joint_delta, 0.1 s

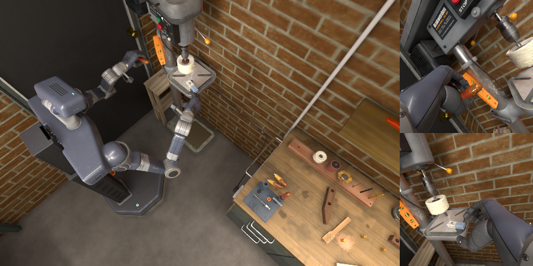R joints 37 51 -22 104 61 -80 41, 555 -163 243, 25 79 -56, 96 -13 24, 44, tips 15 18 124, 21 76 125, 4 77 125, -13 77 122, -27 79 110. L joints 30 55 -42 125 -4 -94 34, 536 215 260, 69 16 -71, -69 -16 -71, 16, tips 15 -30 124, 20 -62 126, 4 -61 126, -13 -61 121, -28 -56 109. Torso joints 520. Base. Camera 126 -747 1295, 29 33 -90, 73 -68 -1

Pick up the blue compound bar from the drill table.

R477560459477444458522500t500500500i500500500m500500500r500500500l500500500 L499502500499501497499485t501468486i500519493m501511495r500504498
